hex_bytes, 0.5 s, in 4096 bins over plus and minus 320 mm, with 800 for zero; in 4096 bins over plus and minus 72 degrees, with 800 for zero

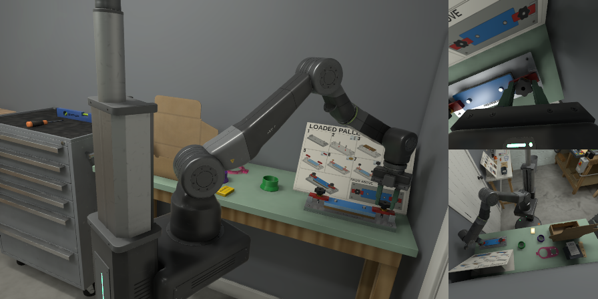R 586 450 924, 0 100 0, 77 0 -64, 36. Base. Camera 1382, 2 30 95, 100 -7 0

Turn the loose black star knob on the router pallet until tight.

7FD8028017FE8015DB939800800800
